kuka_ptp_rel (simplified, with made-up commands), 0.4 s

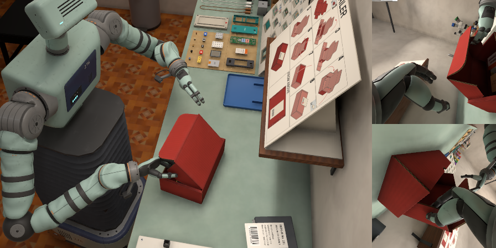R joints 17 47 -30 130 2 -27 -34, 495 -131 912, 100 -1 -5, 1 100 0, 0, tips 12 33 103, 16 43 105, 3 44 104. L joints 28 40 -14 141 46 -65 20, 477 114 992, 70 -21 -68, -41 67 -62, 55, tips 12 -5 105, 18 -73 105, 3 -73 106. Torso joints 194. Base. Camera 771 -734 1935, -24 60 -76, 93 36 -1

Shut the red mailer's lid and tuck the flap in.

R: PTP_REL {A1 -0.03, A2 0.00, A3 0.01, A4 0.05, A5 -0.01, A6 -0.02, A7 0.00}
L: PTP_REL {A1 8.82, A2 -3.73, A3 1.95, A4 -1.98, A5 8.70, A6 -15.99, A7 20.40}
L: GRIP(55.1)
